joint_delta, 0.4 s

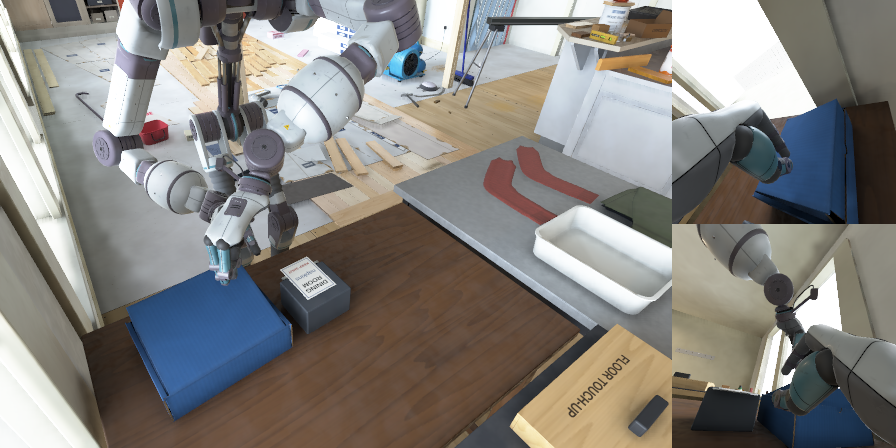R joints -3 23 -14 115 -110 -37 139, 576 -245 104, 95 4 -30, 29 -29 91, 17, tips 22 32 153, 23 84 155, 9 55 93. L joints 111 0 -117 85 42 -29 71, 694 -347 155, 14 -17 -98, -60 77 -22, 0, tips 22 -46 153, 25 -67 154, 8 -54 92. Torso joints 509. Base. Camera 1277 -516 736, -64 47 -61, 58 82 3

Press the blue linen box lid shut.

R537516462472441514474499t500501500i500500501m500500500 L494498511513486478512500t500500500i500497500m500500501 T499 B500500500
